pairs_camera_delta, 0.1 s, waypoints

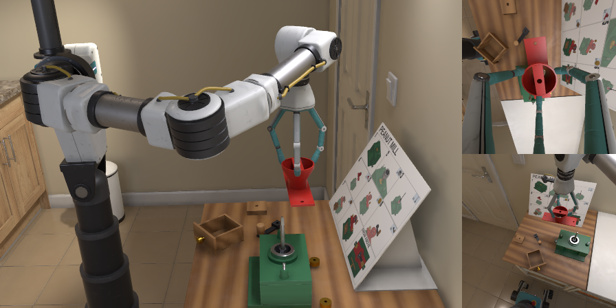R 162 24 1219, 6 92 40, 79 20 -58, 72, tips 0 -41 199, 37 22 199, -37 22 199. Camera 779, -6 -92 -40

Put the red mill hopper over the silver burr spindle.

position x=-33 y=+28 z=-72 rotation rx=-0.2 ry=-0.2 rz=+0.4 grip=-14 thumb thumb_x=+0 thumb_y=+19 thumb_z=-4 index index_x=-24 index_y=-15 index_z=-6 middle middle_x=+25 middle_y=-15 middle_z=-6
